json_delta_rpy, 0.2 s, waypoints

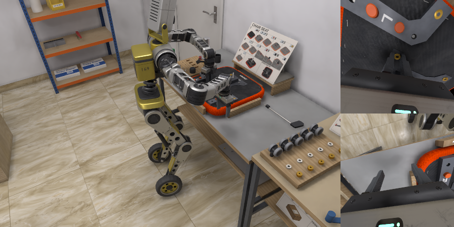R 321 -332 122, 1 0 -100, -26 97 0, 75. L 368 49 88, 0 0 -100, 87 50 0, 17. Base. Camera -192 -1509 1127, 13 77 -62, 97 -22 -7

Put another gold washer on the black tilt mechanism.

{"right": {"position": {"x": -0.6, "y": -0.1, "z": -0.3}, "rotation": {"roll": 0.3, "pitch": 0.2, "yaw": -0.1}}, "left": {"position": {"x": 0.0, "y": 0.0, "z": -3.0}, "rotation": {"roll": 0.0, "pitch": 0.3, "yaw": 0.1}, "grip": 0.24}, "base": {"forward": 0.5, "left": 0.0, "turn_left": 0.0}}
